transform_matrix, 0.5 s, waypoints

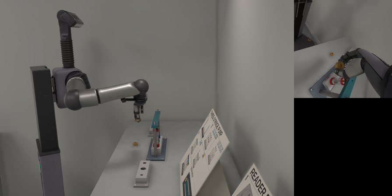R 297 -391 194, 0 0 -100, 27 96 0, 21, tips 13 22 104, 20 55 105, 5 56 105, -9 36 47. Base. Camera -210 -1712 604, 38 90 -21, 92 -40 -4
matrix: -0.963 0.270 0.002 0.297 0.270 0.963 0.003 -0.391 -0.002 0.003 -1.000 0.194; gripper: 0.021; thumb: 0.013 0.022 0.104; index: 0.020 0.055 0.105; middle: 0.005 0.056 0.105; ring: -0.009 0.036 0.047
base: 0.000 0.000 0.000

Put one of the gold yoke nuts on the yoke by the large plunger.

matrix: -1.000 -0.024 -0.002 0.355 -0.024 1.000 0.003 -0.457 0.002 0.003 -1.000 0.213; gripper: 0.007; thumb: 0.014 0.033 0.101; index: 0.019 0.049 0.103; middle: 0.005 0.051 0.103
